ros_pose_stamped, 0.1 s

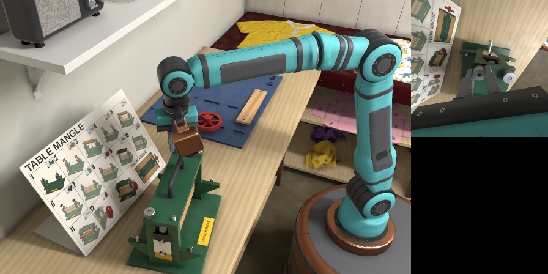R 662 376 204, 0 0 -100, -87 -49 0, 24. Base. Camera 299 1205 934, 25 -75 -61, -94 -33 1
pose: {position: {x: 0.6618, y: 0.3765, z: 0.2044}, orientation: {x: 0.862, y: -0.506, z: 0.001, w: 0.001}}
gripper: {position: 0.0236}
base: {forward: 0.0000, left: 0.0000, turn_left: 0.000}

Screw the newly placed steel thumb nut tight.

pose: {position: {x: 0.6610, y: 0.3764, z: 0.2039}, orientation: {x: 0.683, y: -0.730, z: 0.000, w: 0.002}}
gripper: {position: 0.0128}
base: {forward: -0.0001, left: -0.0002, turn_left: 0.000}
